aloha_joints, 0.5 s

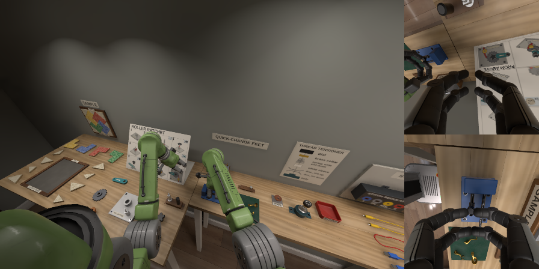R joints -36 18 60 24 43 -131 77, 512 94 52, 1 -9 -100, 100 9 0, 7, tips 18 -12 131, 18 11 130, -18 6 130, -18 -6 129. L joints 23 -12 70 73 81 -147 -58, 528 296 157, 38 -21 -90, 29 95 -10, 10, tips 18 13 147, 18 -13 147, -18 -13 146, -18 13 147. Torso joints 752. Base. Camera 116 30 715, 77 26 -59, 32 -95 0
[0.407, -0.212, 1.218, 1.269, 1.422, -2.566, -1.015, 0.08, 0.018, 0.013, 0.147, 0.018, -0.013, 0.147, -0.018, -0.013, 0.146, -0.018, 0.013, 0.147, -0.631, 0.308, 1.044, 0.422, 0.750, -2.282, 1.348, 0.06, 0.018, -0.012, 0.131, 0.018, 0.011, 0.130, -0.018, 0.006, 0.130, -0.018, -0.006, 0.129, 0.752, 0.000, 0.000, 0.000]

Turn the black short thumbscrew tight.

[0.408, -0.211, 1.217, 1.267, 1.422, -2.566, -1.015, 0.08, 0.018, 0.013, 0.147, 0.018, -0.013, 0.147, -0.018, -0.013, 0.146, -0.018, 0.013, 0.146, -0.627, 0.323, 1.177, 0.185, 0.762, -2.204, 2.156, 0.00, 0.018, -0.009, 0.129, 0.018, 0.006, 0.128, -0.018, 0.003, 0.128, -0.018, -0.004, 0.128, 0.752, 0.000, 0.000, 0.000]
